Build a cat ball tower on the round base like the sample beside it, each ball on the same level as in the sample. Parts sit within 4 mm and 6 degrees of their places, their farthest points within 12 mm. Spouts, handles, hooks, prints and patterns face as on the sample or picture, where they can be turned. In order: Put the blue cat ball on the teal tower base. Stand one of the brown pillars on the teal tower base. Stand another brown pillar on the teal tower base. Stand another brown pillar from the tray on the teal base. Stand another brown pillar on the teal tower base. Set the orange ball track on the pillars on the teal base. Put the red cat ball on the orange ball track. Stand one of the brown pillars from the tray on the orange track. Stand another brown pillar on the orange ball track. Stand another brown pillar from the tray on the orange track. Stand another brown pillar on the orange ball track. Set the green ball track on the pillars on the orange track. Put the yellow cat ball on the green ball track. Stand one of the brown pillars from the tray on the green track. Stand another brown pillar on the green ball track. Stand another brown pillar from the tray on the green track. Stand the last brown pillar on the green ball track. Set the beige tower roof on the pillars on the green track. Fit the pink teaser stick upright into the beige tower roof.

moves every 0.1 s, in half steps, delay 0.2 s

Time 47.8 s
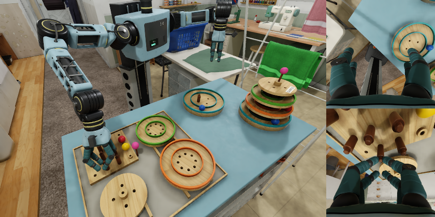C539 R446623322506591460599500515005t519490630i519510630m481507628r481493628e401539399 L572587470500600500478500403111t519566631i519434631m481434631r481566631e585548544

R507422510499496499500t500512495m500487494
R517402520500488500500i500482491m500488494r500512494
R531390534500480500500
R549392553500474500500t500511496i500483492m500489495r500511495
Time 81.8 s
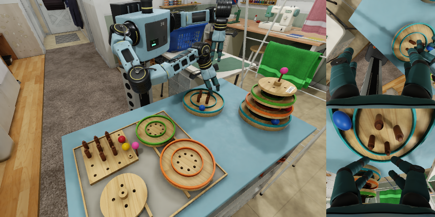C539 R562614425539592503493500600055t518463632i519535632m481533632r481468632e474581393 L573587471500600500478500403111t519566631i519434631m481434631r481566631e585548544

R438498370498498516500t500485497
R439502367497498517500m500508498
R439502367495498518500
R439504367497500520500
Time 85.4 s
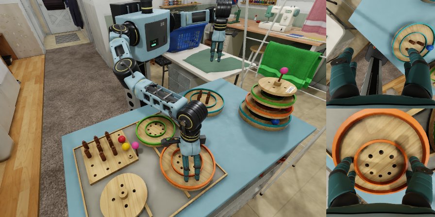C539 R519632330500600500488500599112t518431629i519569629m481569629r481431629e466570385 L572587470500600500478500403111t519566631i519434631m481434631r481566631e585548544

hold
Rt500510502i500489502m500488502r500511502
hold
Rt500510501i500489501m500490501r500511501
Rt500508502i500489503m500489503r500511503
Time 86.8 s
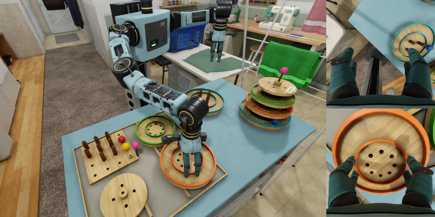C539 R520628331500600500488500599106t519440631i519562631m481562631r481439631e464569385 L573587470500600500478500403111t519566631i519434631m481434631r481566631e585548544

R539446618500514500500
R543460631501516499500
R546470637501518499500
R546478639503520500500
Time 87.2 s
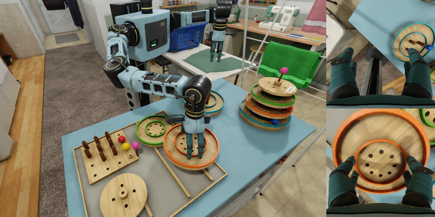C539 R524617343500600499494501600106t519440631i519562631m481562631r481439631e458568383 L572587470500600500478500403111t519566631i519434631m481434631r481566631e585548544

R547482641503520500500
R549486639503520500500
R549488639503520500500
R549488639503522500500
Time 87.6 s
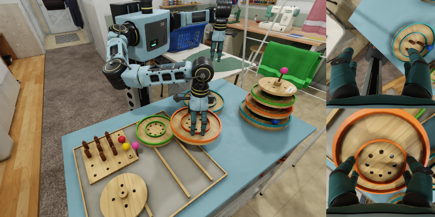C539 R532613365500600499504501600106t519440631i519562631m481562631r481439631e457570383 L572587470500600500478500403111t519566631i519434631m481434631r481566631e585548544

R549486642503520500500e558510519
R549488642501520499500e563506522
R549488639500520500500e566492522
R546492637500518500500e570492527
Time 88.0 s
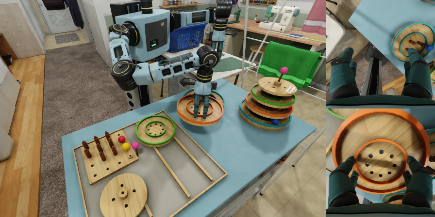C539 R539612387500600499516500599106t519440631i519562631m481562631r481439631e464572386 L573587470500600500478500403111t519566631i519434631m481434631r481566631e585548544

R545494629503516500500e572494531
R539498618503514500500e567494532
R534502604501512499500e559488529
R528508587e549490528
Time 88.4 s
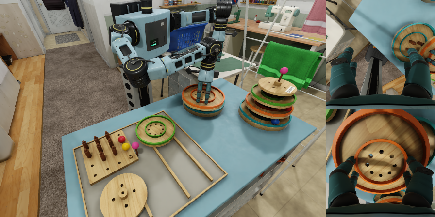C539 R547611409500600499527501596106t519440631i519562631m481562631r481439631e475572390 L573587470500600500478500403111t519566631i519434631m481434631r481566631e585548544

R522514568501504499500e538498525
R516518548i501433493m501434493r501564493e529506522
R508520528e515508513
R503516514i501433493m501434492r501564493
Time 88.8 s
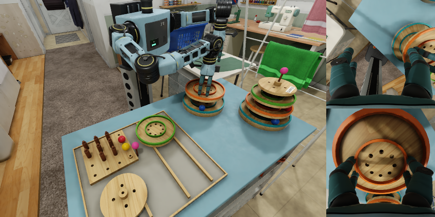C539 R553612425500600499532501595106t519440631i519562631m481562631r481439631e484570394 L573587470500600500478500403111t519566631i519434631m481434631r481566631e585548544

R499508504
Ri501433493m501434493r501564493
Ri501433493m501434493r501564493
Rt499543500i501433493m501434493r501564493
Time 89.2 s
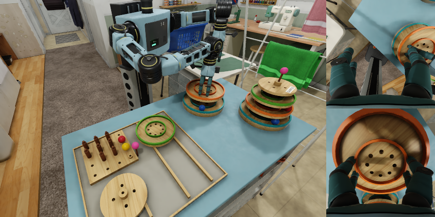C539 R554615428500600500532500595106t519440631i519562631m481562631r481439631e485571396 L573587470500600500478500403111t519566631i519434631m481434631r481566631e585548544

Ri501433493m501434493r501564493
R499498501i501433493m501434493r501564493
R500504500i501433493m501434493r501564493
R500510500i501433493m501434493r501564493
R500514500499500499500i501433493m501434493r502564493
R500516500i502433493m502434493r502564493
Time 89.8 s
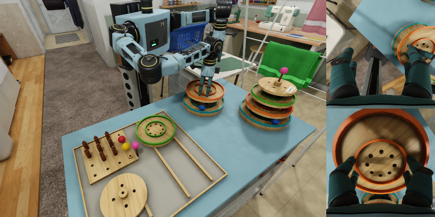C539 R554616428500600500532500595106t519440631i519562631m481562631r481439631e485572396 L573587470500600500478500403111t519566631i519434631m481434631r481566631e585548544

R497516500i502433493m502434493r502564493
R497516500i502433493m502434493r502564493
R496514501i502433493m502434492r502564493
Ri502433493m502434493r502564493
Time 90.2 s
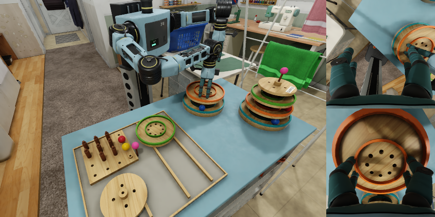C539 R554618428501600500532500595106t519440631i519562631m481562631r481439631e485573396 L573587470500600500478500403111t519566631i519434631m481434631r481566631e585548544

Ri502433493m502434493r502563493
Ri502433493m502434493r502563493
Ri502433493m502434493r502563493
Ri502433493m502434493r502563493
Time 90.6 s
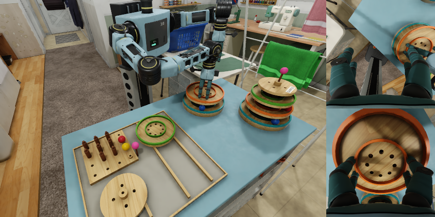C539 R554620428501600500532500595106t519440631i519562631m481562631r481439631e485573396 L573587470500600500478500403111t519566631i519434631m481434631r481566631e585548544

R497504500i502433492m502434492r502563493
R497510500i502433492m502434492r502563493
R497516500i502433492m502434492r502563493
R497520500i502433492m502434492r502563493
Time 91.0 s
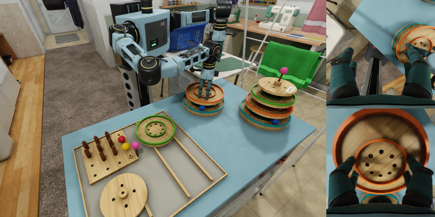C539 R554620428501600500532500595106t519440631i519562631m481562631r481439631e485574396 L573587470500600500478500403111t519566631i519434631m481434631r481566631e585548544

R497522500i502433492m502434492r502563493
R497524500i500434493r500565492
R497516500
R497506500
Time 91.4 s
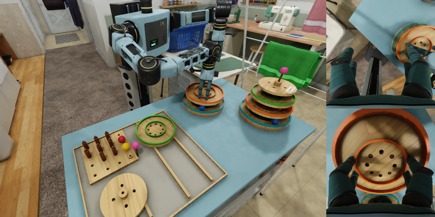C539 R554620428501600500532500595106t519440631i519562631m481562631r481439631e485574396 L572587471500600500478500403111t519566631i519434631m481434631r481566631e585548544

R497502500
R497500500
hold
hold
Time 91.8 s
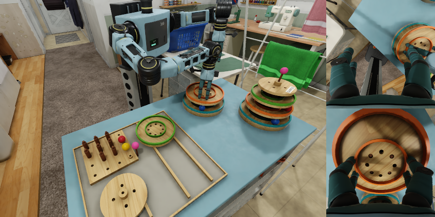C539 R554620428501600500532500595106t519440631i519562631m481562631r481439631e485574396 L573587470500600500478500403111t519566631i519434631m481434631r481566631e585548544

R497502500t500533502i500449500m500449499r500550499
R497498500t500511502i500483503m500483503r500517503
R497480500t500499500i500501500m500501500r500499500
R497464500t500497500i500503500m500503500r500497500
R497460500t500495500i500504500m500504500r500495500
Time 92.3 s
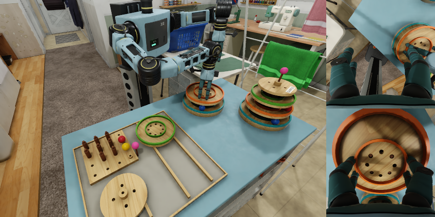C539 R554620428501600500532500595107t519440631i519563631m481562631r481439631e485574396 L573587470500600500478500403111t519566631i519434631m481434631r481566631e585548544

R496474501t500491498i500507498m500507498r500492498
Rt499493498i500504498m500505498r500494498
Rt499496499i500502499m500503499
hold
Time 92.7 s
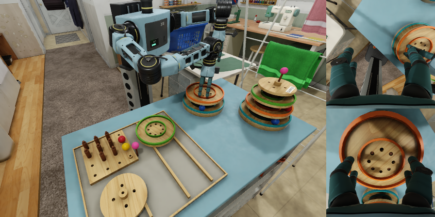C539 R554615428501600499532500595112t519434630i519567630m481567630r481434631e485572396 L573587470500600500478500403111t519566631i519434631m481434631r481566631e585548544

hold
R497480500t500512502i500490502m500489502r500512502
R492464497t500513502m500487502
R472456483500502500500m500489502
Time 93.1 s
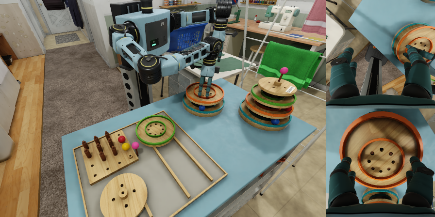C539 R554615428501600500532500595112t518430629i519570629m481570629r481430629e485572396 L573587470500600500478500403111t519566631i519434631m481434631r481566631e585548544

R448464467500504500500t500512500i500486501m500487500r500513500e457484467
R420476446500510500500t500512500i500487501m500488500r500512500e423476449
R399486433500514500500t500511500i500487500m500488500r500512500e398478443
R385494425501520501500t500512500i500488500m500488500r500512500e376480444
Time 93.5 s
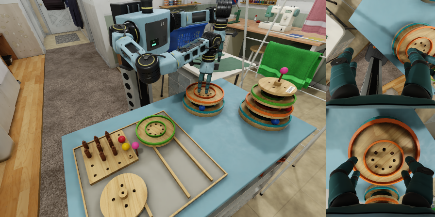C539 R551610426501600499533500594099t518444631i519559631m481557631r481443631e483570393 L573587471500600500478500403111t519566631i519434631m481434631r481566631e585548544

R378502420501522501500t500512500i500489500m500488500r500512500
R375506417501524501500t500511500i500488500m500488500r500512500
R375508417500526503500t500512500i500488500m500488500r500512500
R375510417500526503500t500512500i500488500m500488500r500512500
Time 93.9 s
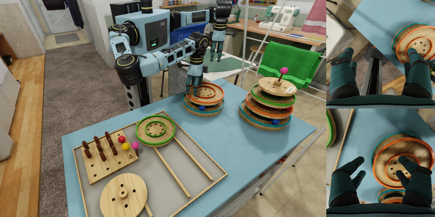C539 R534608414502600500542500591069t519459631i519544631m481543631r481457631e464567384 L573587470500600500478500403111t519566631i519434631m481434631r481566631e585548544

R375510417500528503500t500512500i500488500m500488500r500512500
R375510417500528503500t500506500i500488500m500489500r500510500
R375510417500528503500t500504500i500495500m500495500r500506500
R375508417500528503500i500498500m500499500r500501500
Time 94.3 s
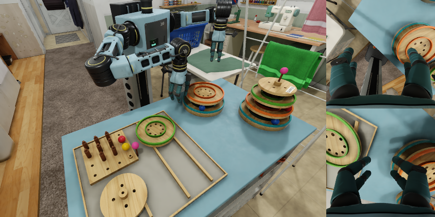C539 R514610401501600500554499584041t519474631i519531631m481530631r481470631e440564381 L573587470500600500478500403111t519566631i519434631m481434631r481566631e585548544

R377508416500528503500t500505499i500495499m500495499r500506499
R378508417499528501500t500501500i500497500m500498500r500502500
R377510419499528501500
R378512420499526501500t500498500r500499500
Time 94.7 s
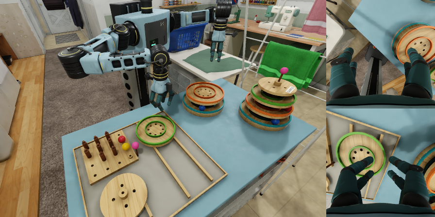C539 R494611387501600500567499574031t519478631i519525631m481524631r481476631e417558387 L572587470500600500478500403111t519566631i519434631m481434631r481566631e585548544

R378514420499526501500
R384516423500524500500
R391520427499520501500
R405524436499516501500
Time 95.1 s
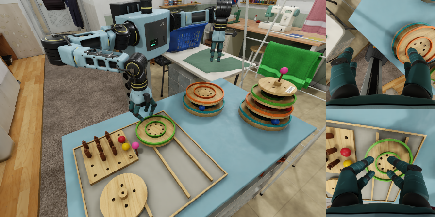C539 R475613373501600500577499563029t519478631i519522631m481523631r481478631e402549396 L572587470500600500478500403111t519566631i519434631m481434631r481566631e585548544

R419528448499514501500
R437534461e491498511
R455536474499506501500e496504504
R473534484
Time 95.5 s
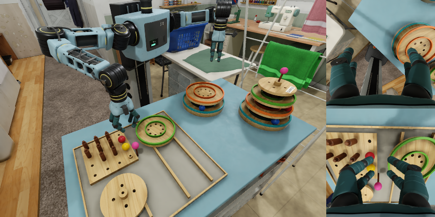C539 R458617362501600500584499555029t519477631i519522631m481523631r481477631e396544403 L572587470500600500478500403111t519566631i519434631m481434631r481566631e585548544

R487526493
R496516499
hold
hold
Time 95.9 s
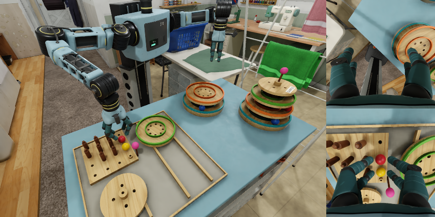C539 R452623357500600500585500553029t519477631i519522631m481523631r481477631e395545403 L572587470500600500478500403111t519566631i519434631m481434631r481566631e585548544

hold
hold
hold
R501498504
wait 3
